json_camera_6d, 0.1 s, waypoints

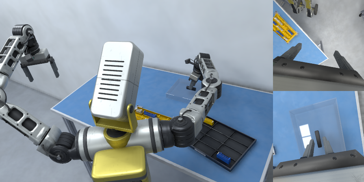R 337 -32 1442, -12 68 73, 57 -55 61, 30. L -412 -64 1062, 17 80 57, -99 15 8, 110. Base. Camera 927, -17 -80 -57
{"right": {"position": [0.337, -0.032, 1.442], "rotation": [-0.816, -0.483, 0.317, 0.565, -0.555, 0.611], "gripper": 0.030}, "left": {"position": [-0.412, -0.064, 1.062], "rotation": [0.025, 0.578, -0.816, -0.985, 0.153, 0.078], "gripper": 0.110}, "base": [0.000, 0.000, 0.000]}

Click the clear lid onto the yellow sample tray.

{"right": {"position": [0.334, -0.022, 1.453], "rotation": [-0.817, -0.482, 0.315, 0.564, -0.556, 0.611], "gripper": 0.030}, "left": {"position": [-0.411, -0.065, 1.062], "rotation": [0.025, 0.578, -0.816, -0.985, 0.153, 0.078], "gripper": 0.110}, "base": [0.001, 0.000, 0.001]}
